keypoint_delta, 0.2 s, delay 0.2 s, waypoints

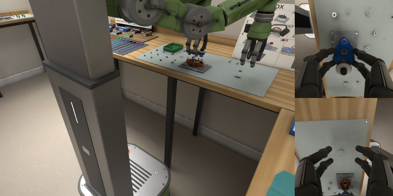R 415 298 714, 0 100 0, -65 0 -76, 59, tips 18 -38 147, 18 38 146, -18 38 146, -18 -38 147. L 229 312 871, -1 100 0, 65 1 76, 42, tips 18 29 146, 18 -29 146, -18 -28 146, -18 28 146. Base. Camera 1246, -1 55 83, 100 2 0

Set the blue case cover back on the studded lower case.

R500500500502500504497500497t500501500i500500500m500501500r500499500 L504514497491500490510501513t500483495i501524492m501521494r501479493 B501500500
